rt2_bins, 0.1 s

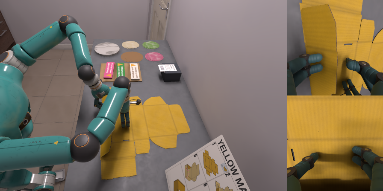R 590 -31 819, 4 -1 -100, -6 -100 1, 73, tips 0 -45 145, 12 45 146, -12 45 146. L 532 51 848, 40 -5 -91, 91 -11 41, 46, tips 0 30 130, 12 -32 132, -12 -32 133. Base. Camera 495 -588 1537, 23 68 -69, 97 -25 8

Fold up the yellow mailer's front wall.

0 128 128 128 128 128 128 109 128 128 128 128 128 128 128 128 128 119 133 128 130 139 115 151 128 128 128 128 128 128 128 128 127 128 128 128
